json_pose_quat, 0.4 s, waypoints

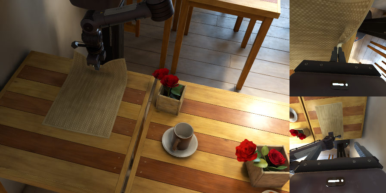R 441 23 1317, 0 0 -100, 0 -100 0, 110. L 348 94 861, -15 -1 -99, -99 -4 15, 3. Camera 1345 499 1892, -65 -11 -76, -23 97 6
{"right": {"position": [0.441, 0.023, 1.317], "rotation": [0.001, 1.000, 0.000, -0.001], "gripper": 0.110}, "left": {"position": [0.348, 0.094, 0.861], "rotation": [0.054, 0.719, -0.691, -0.053], "gripper": 0.003}}

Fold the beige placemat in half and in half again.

{"right": {"position": [0.441, 0.024, 1.318]}, "left": {"position": [0.449, 0.098, 0.860], "rotation": [0.006, 0.721, -0.693, -0.003], "gripper": 0.002}}
